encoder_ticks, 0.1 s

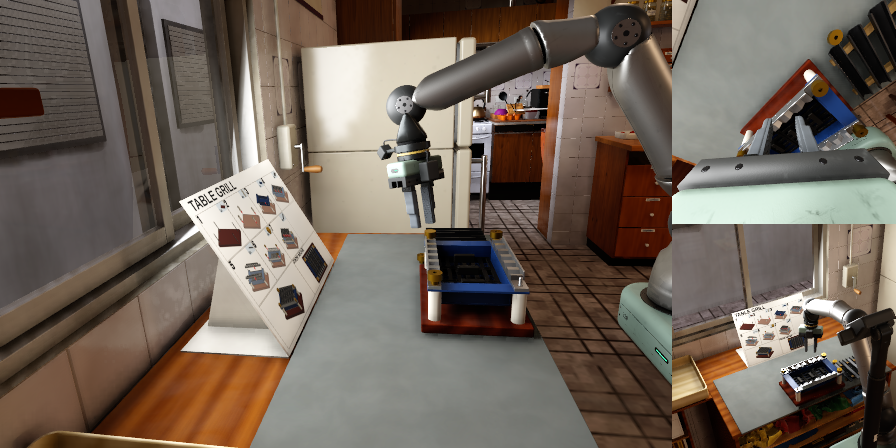R joints 1 25 -1 87 7 77 38, 550 11 160, -14 12 -98, -67 -74 1, 32. Torso joints 479. Base. Camera 568 865 410, 17 -94 -29, -98 -17 -5
2057,2330,2035,3039,2130,2920,2482,32,479,0,0,2048

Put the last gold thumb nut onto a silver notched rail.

2123,2378,2051,2972,2098,2998,2268,32,479,0,0,2048
